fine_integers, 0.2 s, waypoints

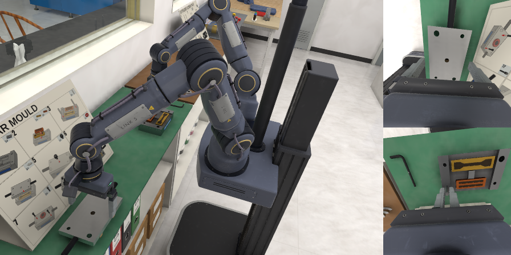R 423 -90 66, 0 0 -100, 0 100 0, 11. L 372 517 66, 0 0 -100, 100 0 0, 110. Base. Camera 45 984 724, 16 -81 -56, -95 -27 13
42324,-9024,6615,36,31385,44,1071,37184,51658,6571,22156,22230,-28,11000,0,0,0

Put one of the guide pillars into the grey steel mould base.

42308,-9030,6157,45,31391,48,0,37177,51659,6572,22157,22232,-24,11000,-1,-23,0
